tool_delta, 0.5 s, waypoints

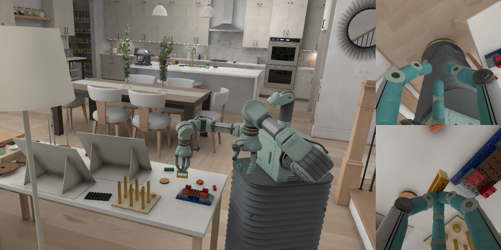R 4 718 1485, 0 100 0, -14 0 -99, 0, tips 0 -8 147, 6 4 147, -6 4 147. L 254 490 1035, 0 100 0, -96 0 29, 24, tips 0 19 147, 18 -10 147, -18 -10 147. Base. Camera 833, 1 29 96, 100 -5 0

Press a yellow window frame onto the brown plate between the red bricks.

R589577494500501519500t500507496i491494494m511493494 L501500500500500500501t500500500i500500500m500500500 B500500500
